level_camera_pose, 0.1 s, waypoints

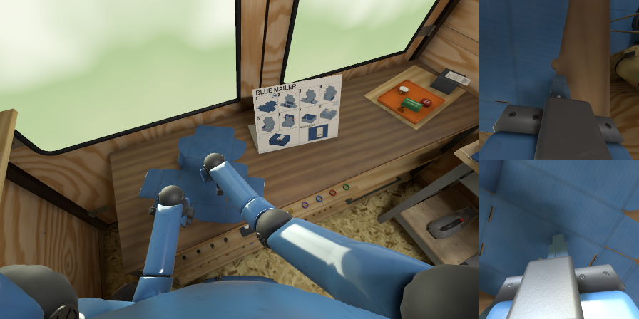R -124 841 478, -17 94 30, 87 0 49, 0. L -211 848 281, 0 100 0, -10 0 -100, 0. Base. Head 0 56. Camera 860, 0 83 56, 100 0 0
R469710369483594530587500549000 L447712320500600500490500400000 B500500500 E500500

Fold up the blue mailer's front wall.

R469713369483594529587500549000 L447712321500600500490500400000 E502500
